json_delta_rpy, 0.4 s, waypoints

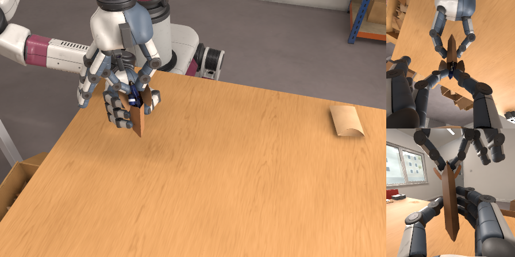R 620 211 149, 81 53 26, 54 -84 0, 20, tips 0 -20 145, 23 18 147, 0 18 147, -23 17 146. L 636 221 230, 7 5 -100, -55 84 0, 5, tips 0 13 145, 23 -82 143, 0 -9 146, -23 -87 141. Camera 1081 456 643, -66 -18 -73, -27 96 0

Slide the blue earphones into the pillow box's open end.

{"right": {"position": {"x": 0.0, "y": -0.1, "z": 0.3}, "rotation": {"roll": 0.0, "pitch": -0.1, "yaw": 0.0}, "grip": 0.04, "thumb": {"thumb_x": 0.0, "thumb_y": 6.5, "thumb_z": -1.9}, "index": {"index_x": 0.0, "index_y": -6.0, "index_z": -2.0}, "middle": {"middle_x": 0.0, "middle_y": -3.5, "middle_z": -0.9}, "ring": {"ring_x": 0.0, "ring_y": -3.6, "ring_z": -0.9}}, "left": {"position": {"x": 0.7, "y": -0.4, "z": -4.7}, "grip": 0.00, "thumb": {"thumb_x": 0.0, "thumb_y": -4.4, "thumb_z": -1.8}, "index": {"index_x": 0.0, "index_y": 0.3, "index_z": 0.1}, "middle": {"middle_x": 0.0, "middle_y": 6.6, "middle_z": -3.2}, "ring": {"ring_x": 0.0, "ring_y": 0.7, "ring_z": 0.1}}}
